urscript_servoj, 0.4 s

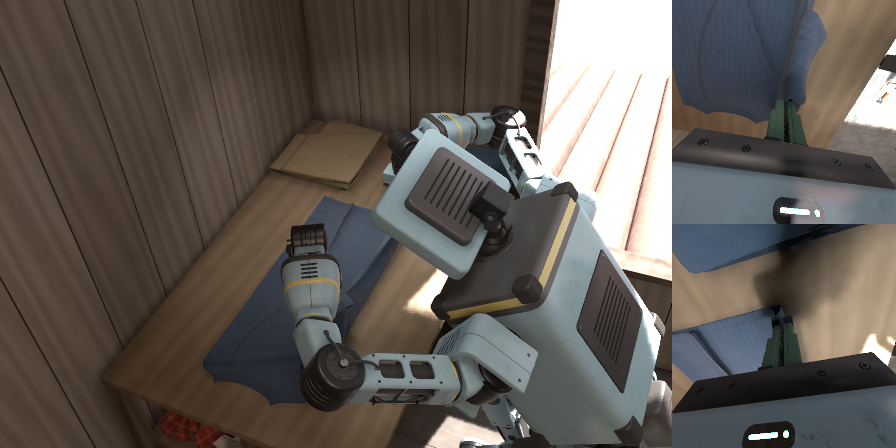R joints 137 59 -87 113 -81 99 -35, 482 -291 70, 1 -1 -100, -100 0 -1, 3. L joints -21 136 81 104 116 -98 -29, 484 213 172, 0 1 -100, -100 -1 0, 3. Torso joints 252. Base. Camera -115 1122 1402, 37 -64 -67, -89 -44 -8
servoj([2.3840, 1.0298, -1.5108, 1.9798, -1.4094, 1.7286, -0.6091]) # right
rq_move(248) # right
servoj([-0.3640, 2.3785, 1.4130, 1.8211, 2.0245, -1.7141, -0.5078]) # left
rq_move(248) # left
set_torso([0.252])
set_base([0.000, 0.000, 0.0000])

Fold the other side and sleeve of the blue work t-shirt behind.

servoj([2.3895, 1.0827, -1.4977, 2.0814, -1.3817, 1.7361, -0.5562]) # right
rq_move(254) # right
servoj([-0.3487, 2.3353, 1.4406, 1.9222, 2.0531, -1.7216, -0.4398]) # left
rq_move(249) # left
set_base([0.027, 0.000, 0.0000])
